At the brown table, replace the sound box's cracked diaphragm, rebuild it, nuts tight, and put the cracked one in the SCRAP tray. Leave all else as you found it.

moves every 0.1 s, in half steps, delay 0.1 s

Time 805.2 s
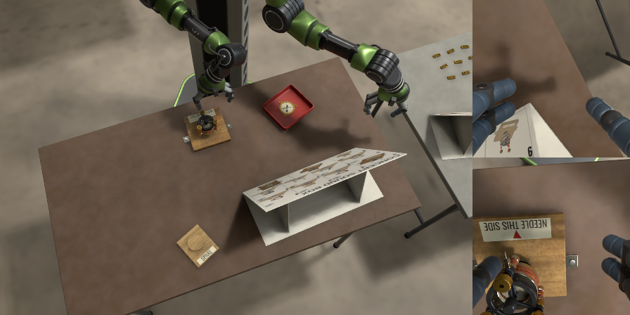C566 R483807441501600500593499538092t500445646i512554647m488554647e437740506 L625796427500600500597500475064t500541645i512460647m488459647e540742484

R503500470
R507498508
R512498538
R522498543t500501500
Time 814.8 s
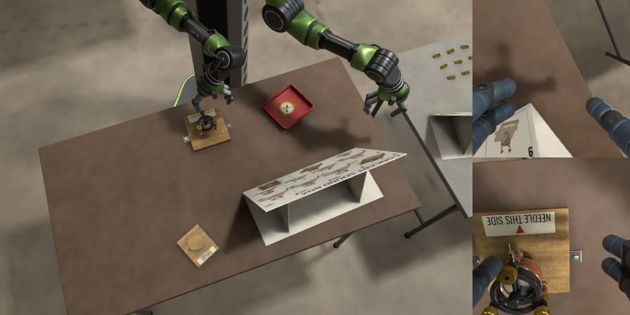C566 R483807438501600500593499538092t500445646i512554647m488554647e437740505 L625796427500600500597500475064t500541645i512460647m488459647e540742484

R507498508
R513498536
R522498543
R534498527t500504500
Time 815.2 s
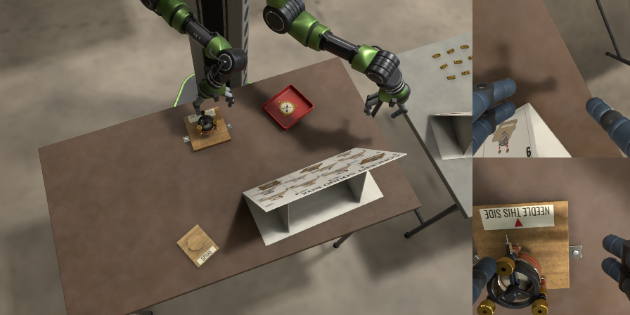C566 R485808438500600500593500538098t500440645i512554647m488554647e439739503 L626797426500600500597500475064t500541645i512460647m488459647e540742484

R540498508t500508501
R532498494t500507501
Rt500509501
Rt500507501
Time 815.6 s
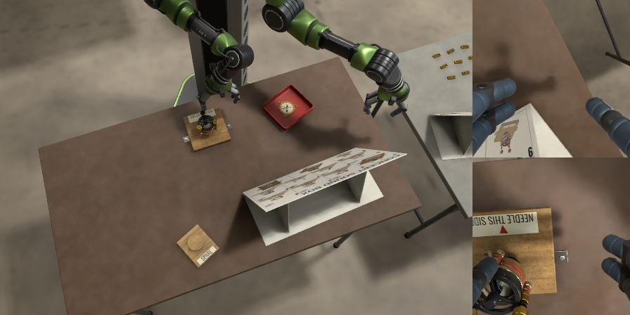C566 R489808441499600501593500536095t500442645i512554647m488554647e442738503 L625796427500600500597500475064t500541645i512460647m488459647e540742484

Rt500508501
hold
R507496496t500509501
R500496506
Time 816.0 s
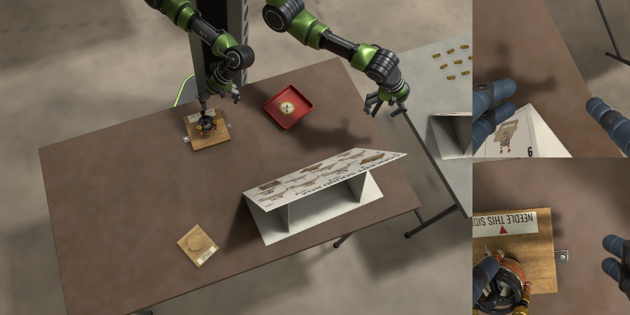C566 R489808441499600501594500535094t500443645i512554647m488554647e442738502 L625796427500600500597500475064t500541645i512460647m488459647e540742484

R493494517t500508500
R488490523t500499500
R494482514t500495500
R501480502
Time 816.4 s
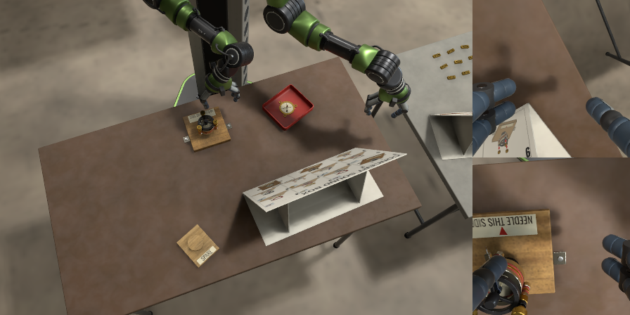C566 R489806442500600500593500538088t500449646i512554647m488554647e440739505 L626797427500600500597500475064t500541645i512460647m488459647e540742484

R508484491
R510490480
R511496469
R511498450
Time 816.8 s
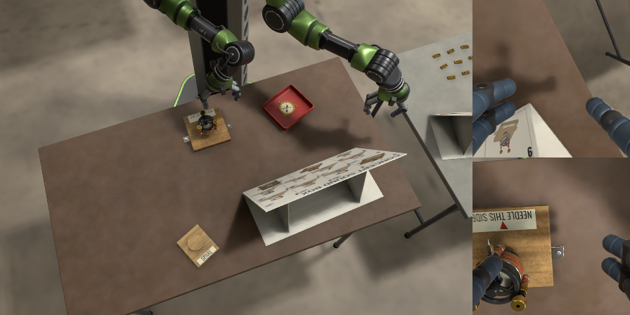C566 R490804440500600500593500538092t500445646i512554647m488554647e441738504 L625796427500600500597500475064t500541645i512460647m488459647e540742484

R513498435
R511502436
R511506448
R507514468
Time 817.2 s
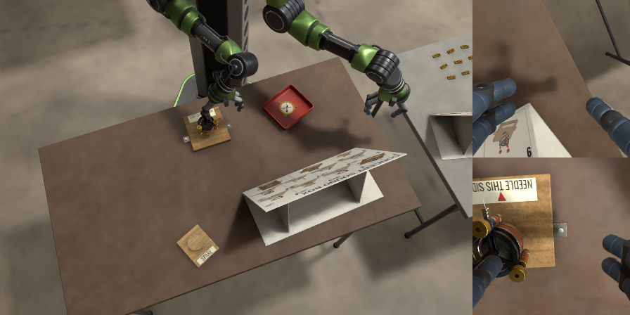C566 R493804429500600501593500538092t500445646i512554647m488554647e447734496 L626797427500600500597500475064t500541645i512460647m488459647e540742484

R507518487
R506516506
R512506517
R520502529
